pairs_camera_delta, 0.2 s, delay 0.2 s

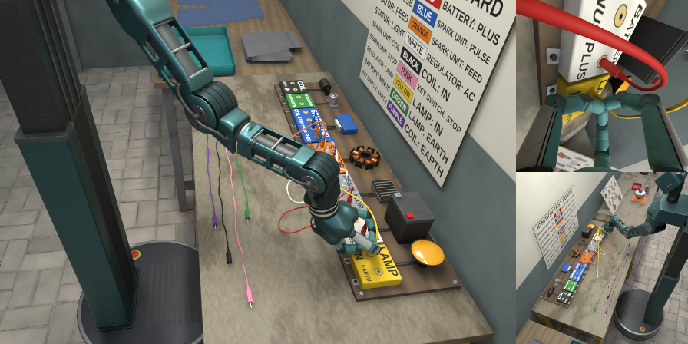R 254 163 887, 79 52 33, 61 -57 -55, 0, tips 0 -5 134, 9 5 138, -9 5 138. Base. Camera 755, 3 -76 -65

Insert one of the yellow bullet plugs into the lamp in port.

position x=+1 y=+0 z=+0 rotation rx=+0.0 ry=+0.1 rz=+0.0 grip=+25 thumb thumb_x=+0 thumb_y=-17 thumb_z=+3 index index_x=+9 index_y=+5 index_z=-2 middle middle_x=-9 middle_y=+5 middle_z=-2
